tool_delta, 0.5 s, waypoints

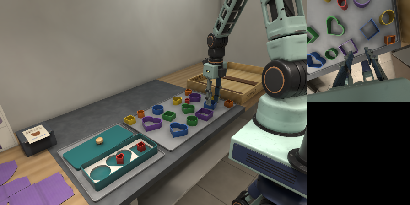R 263 447 901, 0 100 -1, 82 1 58, 44. Base. Camera 535, -2 44 90, 100 6 0

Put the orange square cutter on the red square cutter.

R504636517499501505500
